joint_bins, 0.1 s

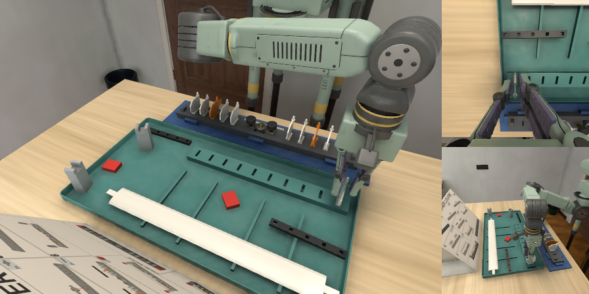R joints 12 109 -79 95 -70 99 80, 618 317 80, 0 0 -100, 11 -99 0, 16. Torso joints 577. Base. Camera 1009 312 468, -61 -42 -67, -55 83 -2

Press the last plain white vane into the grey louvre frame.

128 128 128 128 128 128 128 33 128 128 128 128
